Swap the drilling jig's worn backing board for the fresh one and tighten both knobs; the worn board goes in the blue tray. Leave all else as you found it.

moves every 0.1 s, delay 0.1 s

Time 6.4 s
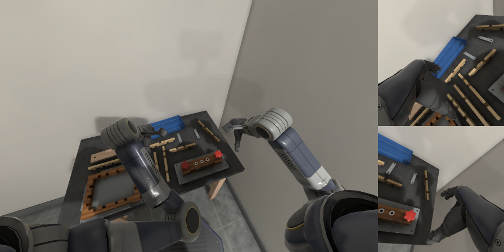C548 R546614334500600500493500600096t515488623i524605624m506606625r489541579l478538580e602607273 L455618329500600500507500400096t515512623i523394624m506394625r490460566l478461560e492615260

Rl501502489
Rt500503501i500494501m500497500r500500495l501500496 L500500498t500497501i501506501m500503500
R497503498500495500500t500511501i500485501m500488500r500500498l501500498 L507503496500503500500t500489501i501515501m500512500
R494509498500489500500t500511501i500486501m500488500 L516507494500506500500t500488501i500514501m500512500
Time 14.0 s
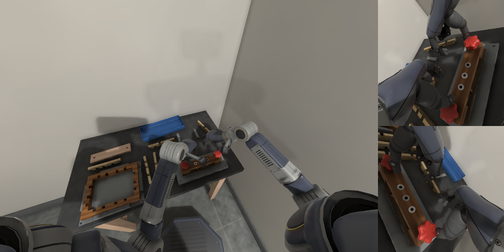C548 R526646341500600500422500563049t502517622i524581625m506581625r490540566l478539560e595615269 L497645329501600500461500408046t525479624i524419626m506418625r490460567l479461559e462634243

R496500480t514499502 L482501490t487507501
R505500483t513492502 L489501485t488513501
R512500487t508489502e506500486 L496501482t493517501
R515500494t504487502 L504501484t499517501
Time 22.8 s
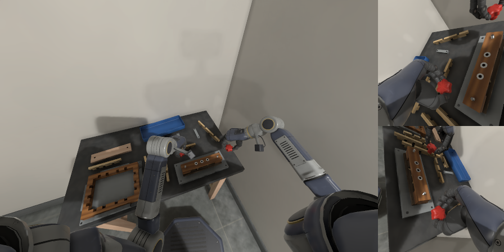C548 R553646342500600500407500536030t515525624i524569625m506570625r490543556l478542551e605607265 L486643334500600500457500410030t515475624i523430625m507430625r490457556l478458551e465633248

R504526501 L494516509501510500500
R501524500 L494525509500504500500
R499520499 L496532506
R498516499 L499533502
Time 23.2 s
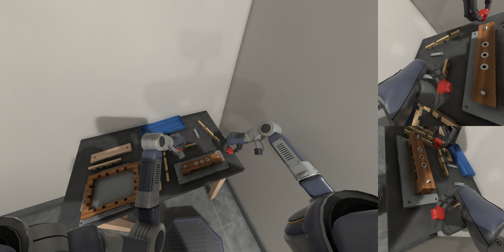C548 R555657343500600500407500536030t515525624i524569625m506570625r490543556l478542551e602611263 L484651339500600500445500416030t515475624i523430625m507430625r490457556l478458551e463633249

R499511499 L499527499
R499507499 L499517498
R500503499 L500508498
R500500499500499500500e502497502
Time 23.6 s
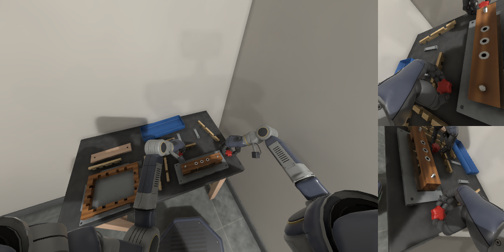C548 R555662343500600500407500536030t515525624i524569625m506570625r490543556l478542551e601612263 L484662339500600500446500416030t515475624i523430625m507430625r490457556l478458551e460635246

hold
R499499499
Rt504531489i497482495m500484494 Lt503469488i499517495m499516493
R499500499t501511498i499494499m500494499 L499500499t501489498i500506499m499506499
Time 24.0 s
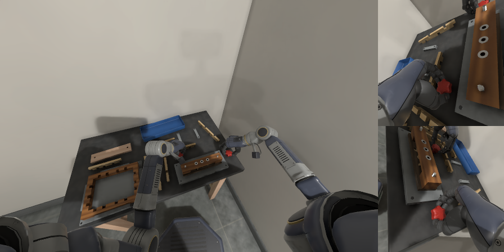C548 R555662343500600500406500535030t515525624i524569625m506570625r490543556l478542551e602612263 L484662339500600500446500416030t515475624i523430625m507430625r490457556l478458551e460635246

R499500499t500499500i500501500m500501500 L499501499t500501500i500499500m500499500
Rt499498500i501502500m499502500 Lt500502500i499498500m500498500
R499501499t500498500i500503500m500503500 Lt500502500i499496500m500497500
Rt500497500i500504500m500504500 Lt500503500i499496500m500496500
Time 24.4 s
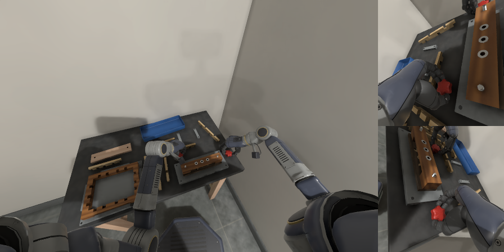C548 R555662343500600500406500535035t515522624i525572625m506572625r490543556l478542551e602612264 L484662339500600500446500416035t515478624i524428625m507428625r490457556l478458551e460635246

R499497499500501500500t500487500i500511500m500512500r500498504l501498502 L499498500t500512500i500489500m500489500r500502504l500501504
R499486499500505500500i500510500r500499503l501497503 L499488499501499500500t500512500i500490500m500489500r500501504l500501503
R499473498500510499500t500492500m500507500r500498507l500498505 L499476499501498500500t500509500m500493500r500502507l501502506
R496460497501516499500r500500504l500499504 L499464498500497500500t500503500l500500503e516495511
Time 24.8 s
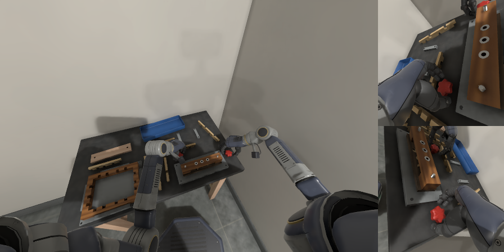C548 R555659343500600500408500540057t515511624i524582626m506583625r490542559l479539554e603611262 L484659339500600501446501416056t515489624i523418626m507417626r490458559l478459554e461634246

R491454495501521500500i499501500r500499503 L496458497500496500500m499500500r500500504l500500503e519493514
R477463489500523500500r500500502l501500502 L489465490500497500500r500500502l500500502
R462477483499523500500r500500502 L479478483499497500500r500500502
R451489478499523500500r500500502l501500502 L469490475499496500500
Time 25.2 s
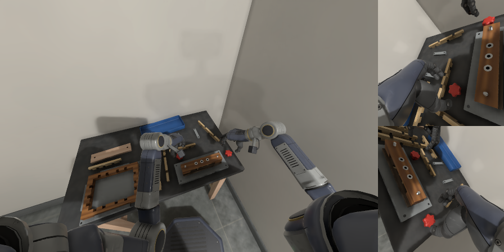C548 R548642340500600500425500566058t515510624i523583626m506584625r490541563l479539557e603612259 L480644336500600501451501413059t515490624i523417626m506417626r490459564l478460558e464633249

R446497476500523500500r500500502 L464497471500496500500t500499500r500500501l501500501
R445499476500523500500 L467500473500497500500
R449500477500522500500r500499501l500500501e468521515 L473501478
R460506482501518500500e471517511 L481500484499499500500l500501501
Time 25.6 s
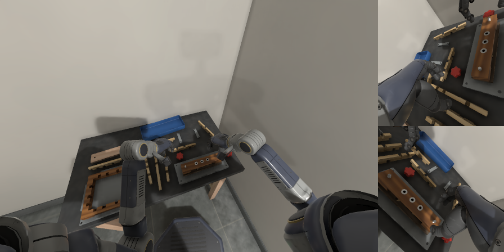C548 R526641330500600500452501588058t515510624i523583626m506584625r490541565l479539559e592621262 L467642325500600501455501411058t515490624i523417626m506417626r490459565l479460559e453636240

R472512488501514500500 L488500489
R484521492 L494500494500499500500
R492528495500502500500
R497525498
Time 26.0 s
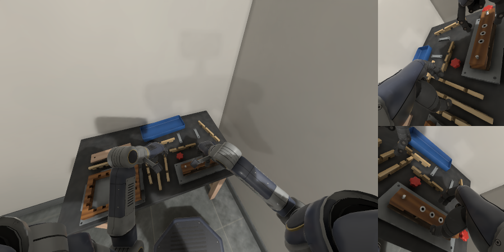C548 R515648325500600500467500594058t515510624i523583626m506584625r490540566l479539560e585626260 L462642321500600500456501410058t515490624i523417626m506417626r490459566l478461560e450636237

R499517499
R500509499
hold
hold
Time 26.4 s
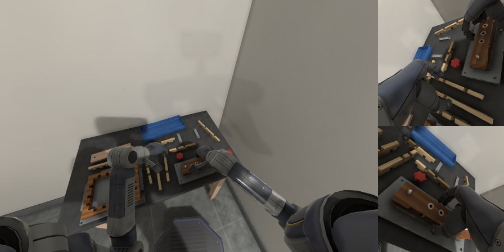C548 R514654325500600500467500594058t515510624i523583626m506584625r490540566l479539560e585626258 L462642322500600500456500410058t515490624i523417626m506417626r490459566l478461560e450636237

hold
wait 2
R501499500
hold
hold
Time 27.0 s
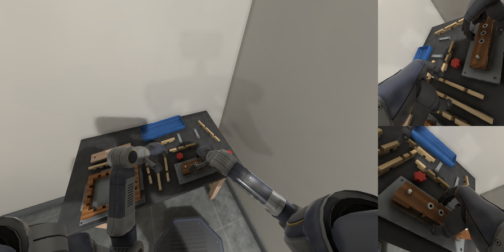C548 R514654325500600500467500594058t515510624i523583626m506584625r490540566l479539560e585626258 L462642322500600500456500410058t515490624i523417626m506417626r490459566l478461560e450636237

hold
Rt500505500i500495500m500495500
hold
Ri500495500m500495500
Rt499504500i500495500m500495500
Rt499504500i500495500m500495500
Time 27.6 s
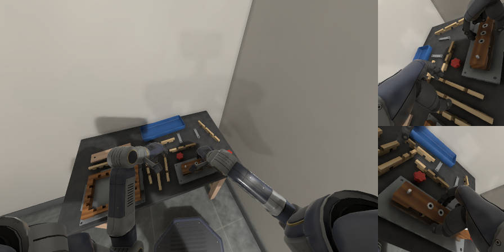C548 R514654325500600500467500594049t516515624i523578626m506578625r490540566l479539560e585626258 L462642322500600500456500410058t515490624i523417626m506417626r490459566l478461560e450636237

Rt500504500i500495500m500495500
Rt500504500i500495500m500495500
Rt500504500i500494500m500495500
Rt500504500i500499500m501500500
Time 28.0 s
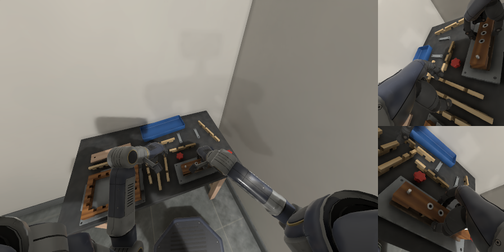C548 R514654325500600500467500594039t515519625i523573626m506573626r490540566l479539560e585626258 L462642322500600500456500410058t515490624i523417626m506417626r490459566l478461560e450636237

R500500498t500501500i500498500m500499500
Rt501511498i500493498m500494498r500500499l500501499
Rt502521495i499487497m499488496r500500497l501500497
Rt502528491i498483495m500484494
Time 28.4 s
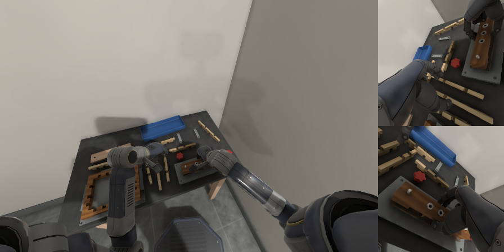C548 R514654325500600500467500594035t515522624i524572626m506572625r490540565l479539558e585626258 L462642321500600500456500410058t515490624i523417626m506417626r490459566l478461560e450636237

Rt502527492i498484496r500500497l501500497
Rt503527492i498483496m500484495r500500497l501500497
hold
Rr500500497l500500498
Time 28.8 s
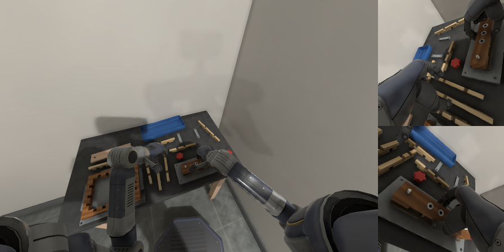C548 R514654325500600500467500594034t515522624i524571626m507571625r490540561l480539555e585626257 L462642321500600500456500410058t515490624i523417626m506417626r490459566l478461560e450636237

hold
Rr500501497l500501498
R500498499 Lt500505500i500495500m500495500
R499495499
R499490499r499501498l500501499
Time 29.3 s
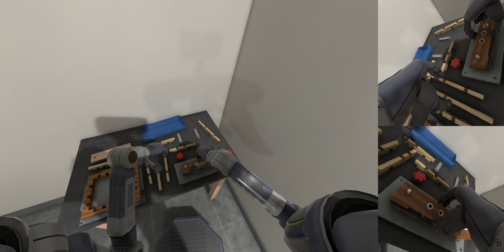C548 R514654325500600500467500594034t515522624i524571626m507571625r491541558l479540552e585626258 L462642321500600500456500410065t515493624i523413626m506413626r490459566l478461560e450636237

R499485499
R500481499
R500478499t503528491i498484496m499486495r500502499l500501499
R500478499
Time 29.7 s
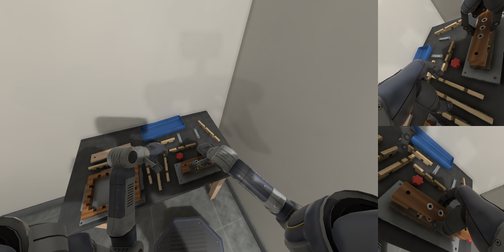C548 R514646325500600500467500594034t515522624i524571626m507571625r490542556l478541551e583626261 L462642322500600500456500410068t515494624i523412626m506412626r490459566l478461560e450636237

R500479499
R500481499
R500483499
R502485501500496500500
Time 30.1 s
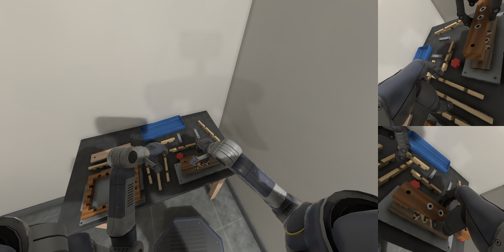C548 R514638325500600500467500594034t516522624i523571626m506571625r490543556l478542551e583625267 L462642322500600500456500410068t515494624i523412626m506412626r490459566l478461560e450636237

R505487504500490500500e513489509
R513492509500483500500e521486503 L506500499500497500500
R522499515500477500500e527484496 L518500500500492500500
R528503519500473500500e528482495 L533499501500486500500
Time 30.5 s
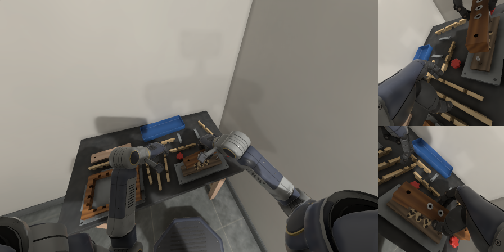C548 R520635330501600500445500584034t516522624i523571626m506571625r490543556l478542551e591620268 L466643322500600500462500408068t515494624i523412626m506412626r490459566l478461560e449637237

R531503521500473500500 L546499502500480500500
R531502522500473501500 L554500503500477500500
R530503521500473501500 L557499503500476500500
R529503521500473500500 L556499503500475500500e543491510
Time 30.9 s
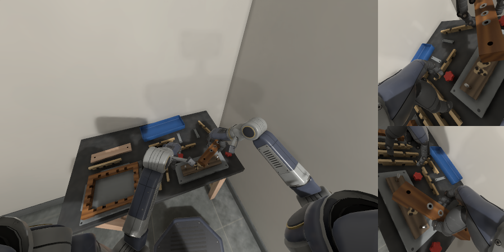C548 R533637339500600500416501555034t516522624i523571626m506571625r490543556l478542551e600611270 L488643323500600499493499400068t515494624i523412626m506412626r490459566l478461560e457636240

R528502520500473500500 L556499503501475500500e549487508
R527502520500473500500 L550500502501477500500
R526502519501474500500 L539502501501480500500
R523501517501477500500 L526510501500486500500
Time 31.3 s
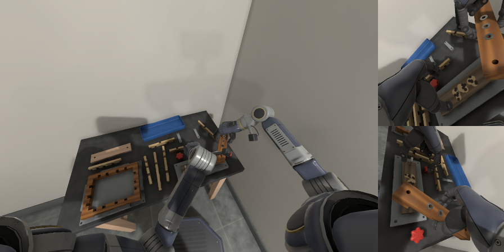C548 R545638348500600500402500518034t516522624i523571626m506571625r490543556l478542551e601603279 L509643325500600500527500404068t515494624i523412626m506412626r490459566l478461560e475630243

R519501514500481500500 L514522500500494500500
R514501510500485500500 L505529499500498499500
R509500507501490500500 L501532499
R505499503501494499500t501528492i499484496 L499529499
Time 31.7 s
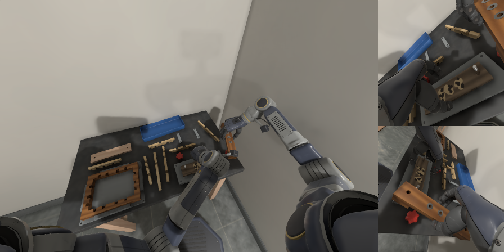C548 R552639354500600500400500495034t516522624i523571626m506571625r490543556l478542551e600598286 L514655325500600500533500406068t515494624i523412626m506412626r490459566l478461560e474630242

L499521499
R500499499 L499512499
hold
hold
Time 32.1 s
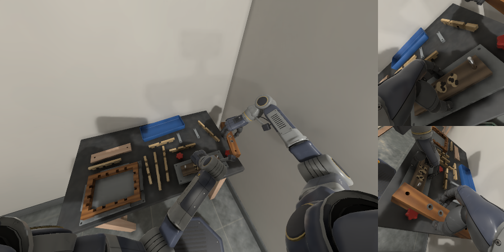C548 R553639354501600500400501493034t514521624i524570626m507571625r490543556l478542551e599597287 L514661325500600500533500406068t515494624i523412626m506412626r490459566l478461560e472631242

hold
Rt504529491i498485496
hold
R498499499
hold
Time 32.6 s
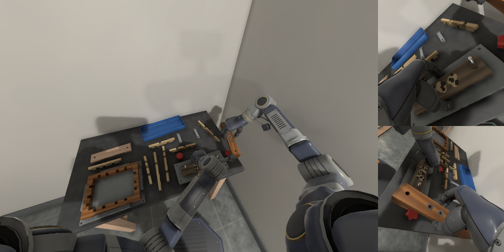C548 R553639354501600500400501493034t515521624i524570626m507571625r490543556l478542551e599597287 L514661325500600500533500406068t515494624i523412626m506412626r490459566l478461560e472631242

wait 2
Lt500494500i500504500m500505500
hold
Li500504500m500505500
Lt500496500i500505500m500505500
